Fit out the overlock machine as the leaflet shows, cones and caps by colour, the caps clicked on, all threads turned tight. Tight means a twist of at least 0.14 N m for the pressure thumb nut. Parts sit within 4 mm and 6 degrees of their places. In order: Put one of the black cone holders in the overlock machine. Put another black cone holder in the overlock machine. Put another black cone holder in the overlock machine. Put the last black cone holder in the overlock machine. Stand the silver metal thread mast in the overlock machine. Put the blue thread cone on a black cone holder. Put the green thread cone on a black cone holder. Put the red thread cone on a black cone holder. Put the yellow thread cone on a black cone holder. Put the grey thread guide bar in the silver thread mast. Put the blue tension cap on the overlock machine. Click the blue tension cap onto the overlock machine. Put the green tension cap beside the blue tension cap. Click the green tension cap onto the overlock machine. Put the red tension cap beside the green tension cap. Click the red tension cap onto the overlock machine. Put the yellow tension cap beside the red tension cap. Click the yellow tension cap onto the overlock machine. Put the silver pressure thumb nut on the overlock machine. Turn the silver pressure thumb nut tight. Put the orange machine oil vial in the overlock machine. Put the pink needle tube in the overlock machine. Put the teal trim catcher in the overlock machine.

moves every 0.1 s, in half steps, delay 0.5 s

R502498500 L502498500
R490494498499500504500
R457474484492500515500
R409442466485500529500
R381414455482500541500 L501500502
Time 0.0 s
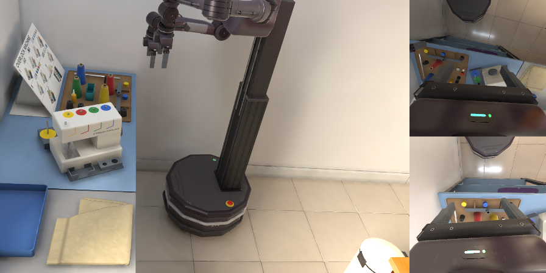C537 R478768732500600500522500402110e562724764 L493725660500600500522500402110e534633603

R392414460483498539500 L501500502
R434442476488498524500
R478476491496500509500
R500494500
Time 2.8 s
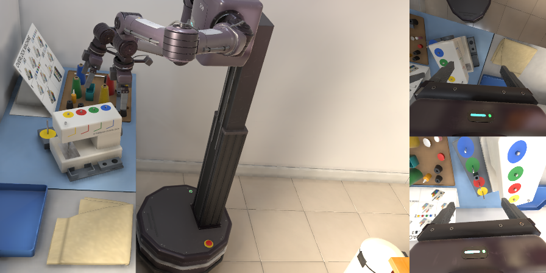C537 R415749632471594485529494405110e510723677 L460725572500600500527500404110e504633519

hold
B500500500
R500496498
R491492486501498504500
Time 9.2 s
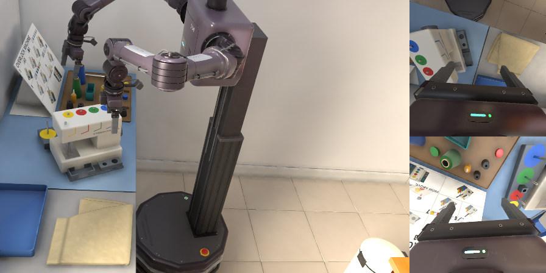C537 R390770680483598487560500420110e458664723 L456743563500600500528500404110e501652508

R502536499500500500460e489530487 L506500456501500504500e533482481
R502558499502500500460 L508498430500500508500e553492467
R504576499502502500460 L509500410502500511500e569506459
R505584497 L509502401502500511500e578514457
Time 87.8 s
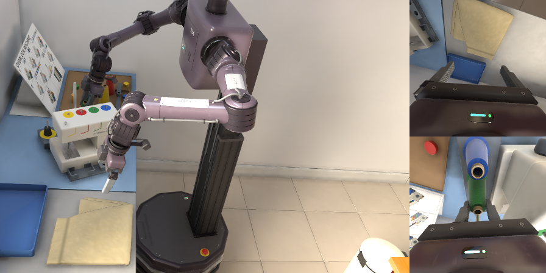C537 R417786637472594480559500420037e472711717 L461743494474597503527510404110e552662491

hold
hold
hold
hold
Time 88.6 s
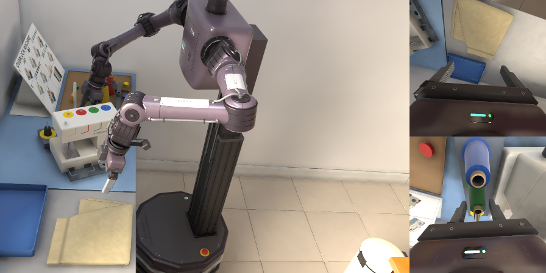C537 R417790636472594480560500420052e473713717 L461743494474597503527510404110e552662491

R507444532500490498500
R512444562501480496500
R514458590503470497500
R517478603503466497504e527430566
R518494607503464497500
R516504607503464497500
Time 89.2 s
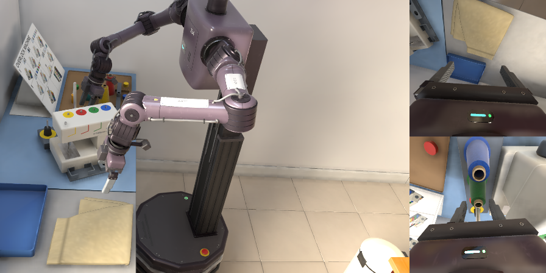C537 R417784638473594479561500421052e473712718 L461743494474597503527510404110e552662491

R516512607505464497500
R516514607504464499500
R518514605504464499500
R518514607504464499500
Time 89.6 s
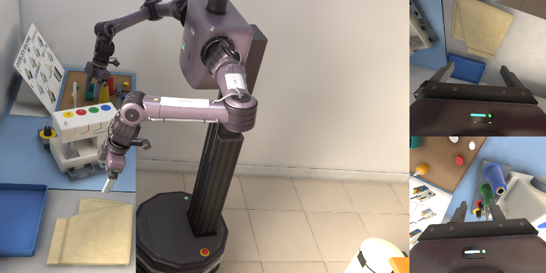C537 R421777660482595476580500439052e479695734 L461743494474597503527510404110e552662491

R518514607504464499500
R518516607504464499500
R518516605504464499500
R517514603506466499500
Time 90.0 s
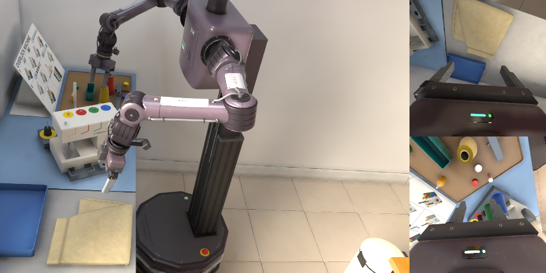C537 R424779681489596475592500461056e484685741 L461743494474597503527510404110e552662491

R516512588506472499500
R512508571504476501500
R509504549502482500500
R507502530502490500500
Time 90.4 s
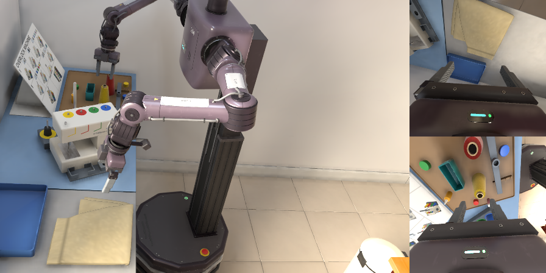C537 R427783704497597476599500487056e488676744 L461743494474597503527510404110e552662491

R505502514
R503500505
R502498500500500500500
R502498499
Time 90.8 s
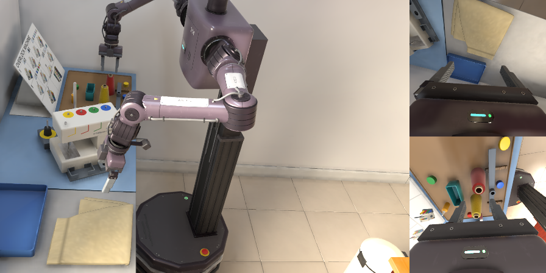C537 R430785722502598479600500508056e489673745 L461743494474597503527510404110e552662491

hold
hold
hold
R505498497
hold
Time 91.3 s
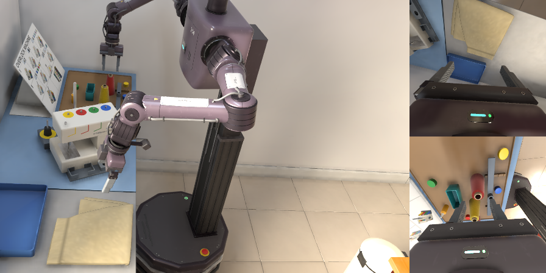C537 R431786725503598479599500511056e489673745 L461743494474597503527510404110e551662491

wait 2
R502512499
R502526499
R504538499
R504546501
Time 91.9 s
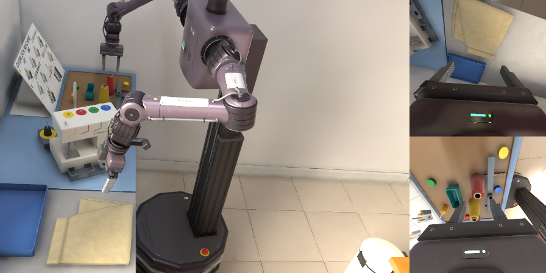C537 R431786725503598479599500511056e489673745 L461743494474597503527510404110e551662491

R504544501
R502532500
R502520500
R500510498
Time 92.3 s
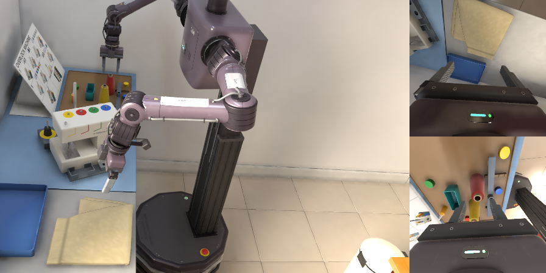C537 R431790725503598479599500511056e489675744 L461743494474597503527510404110e551662491

hold
R502500500
R502498500500498500460
R502498500500498500460
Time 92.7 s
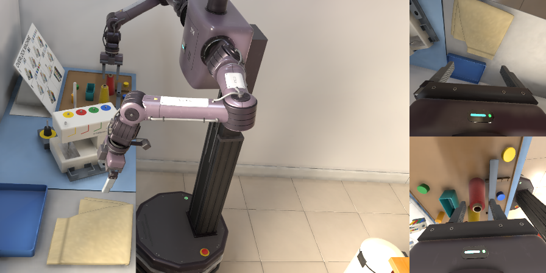C537 R431799725503598479599500511056e487682743 L461743494474597503527510404110e551662491

R502498499500500500460
R504500499500502500460
R504498501500500500461
hold
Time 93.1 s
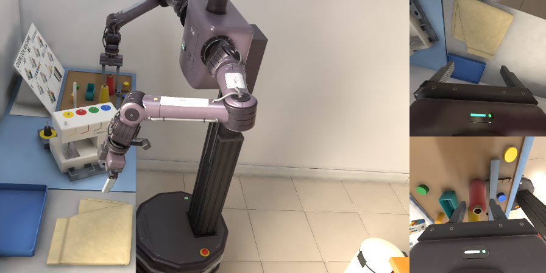C537 R431800725503598479599500511056e487684742 L461743494474597503527510404110e552662491

hold
hold
hold
hold
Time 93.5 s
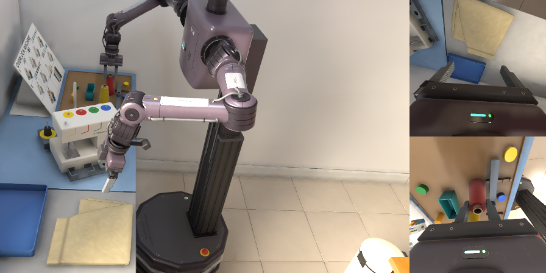C537 R431800725503598479599500511037e487684742 L461743494474597503527510404110e552662491

R500482498
R501462496501500502500
R499438487501498502500
R496418474500494500500
R488408462500490500500
R482408453500486500500
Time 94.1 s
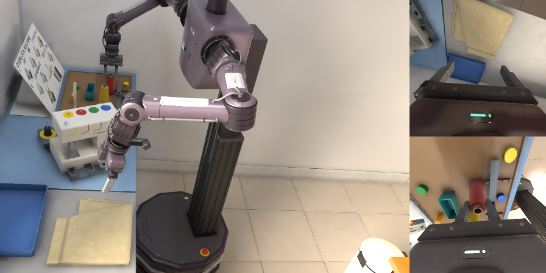C537 R431799725503598479599499512037e487684742 L461743494474597503527510404110e551662491

R475418441500482500500
R467432431498478500500
R459456420499474498500
R452478415500472498500e433568453
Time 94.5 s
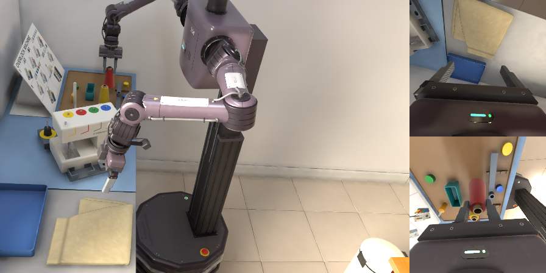C537 R430785721503598480599500515037e489675744 L461743494474597503527510404110e552662491

R449490410500472500500e421544444
R447492411500472502500e417514441
R449496412500472502500e417498435
R449494412500472502500e415492424
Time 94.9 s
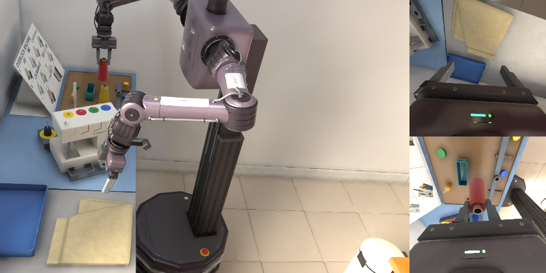C537 R422767705506598480595500532037e484680741 L461743494474597503527510404110e551662491

R452494408500472502500e419488417
R454496407500472502500e423478410
R459498404500472500500e433470402
R466496401500472502500e438470397
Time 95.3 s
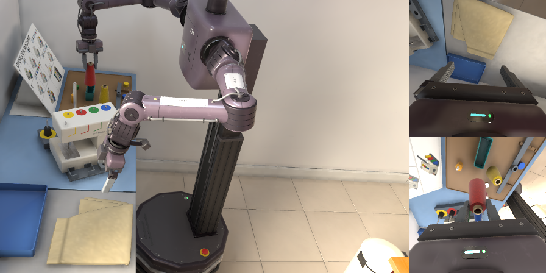C537 R410767685511598482585500552037e467685729 L460743494474597503527510404110e552662491

R476496400500472502500e453472396
R487498398500472500500e463472388
R499500399500472500500e473474391
R509502403500472502500e479474398
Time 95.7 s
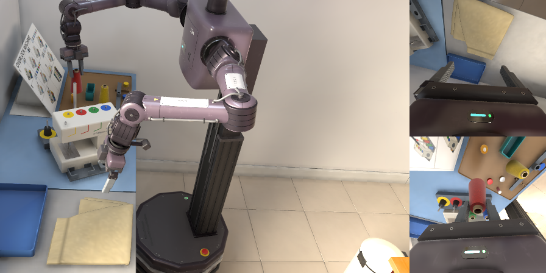C537 R400766667514598485574500567037e454682716 L461743494474597503527510404110e552662491

R514508417500476502500e488482411
R517512436500482500500
R516514459500486500500
R512510474500490500500
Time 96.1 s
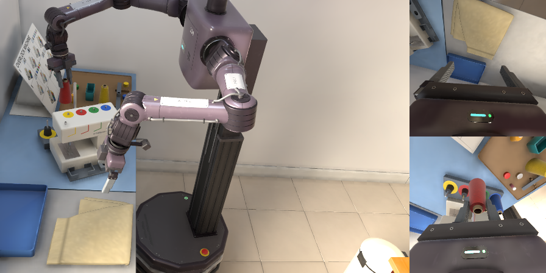C537 R395766644517598488557500582037e443675693 L461743494474597503527510404110e552662491

R509506490
hold
R503498503
hold
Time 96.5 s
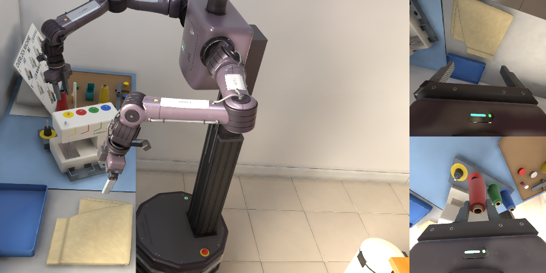C537 R397769626519598492542500591037e440672673 L461743493474597503527511404110e552662491

hold
hold
R503498505
R504498507
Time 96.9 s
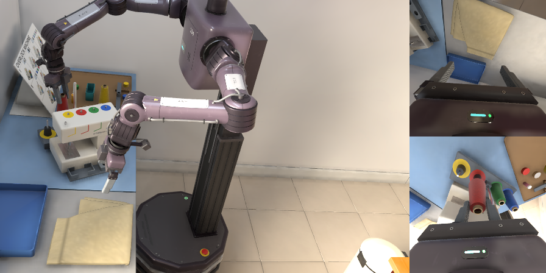C537 R398770624519598492540499592037e440672672 L461743494474597503527510404110e552662491

hold
R503498505
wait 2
R507512504
R509526504
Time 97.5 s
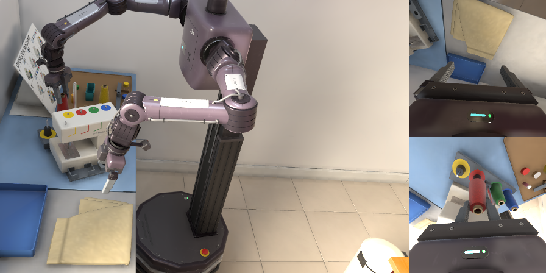C537 R398770625519598492540499592037e440672672 L461743494474597503527510404110e552662491

R507542504
R503554503498500500500
R503562503
R504558501
R503542503
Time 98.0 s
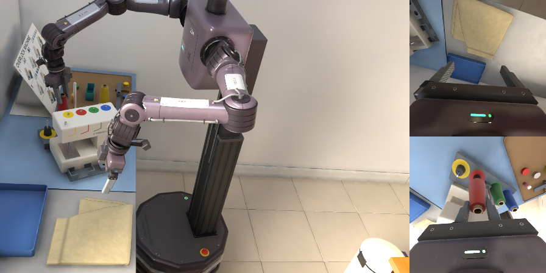C537 R398771625519598492540499592037e440673672 L461743494474597503527510404110e552662491

R503526503
R503514503
R505510503500500500514
hold
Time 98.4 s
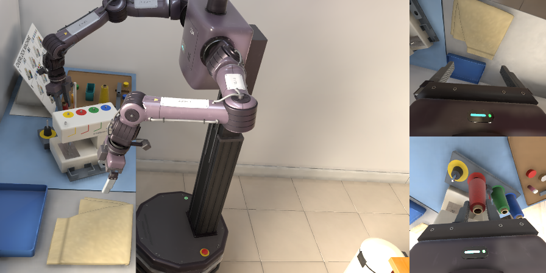C537 R399784625520598492540500592037e442682667 L461743494474597503527510404110e552662491

hold
hold
hold
hold
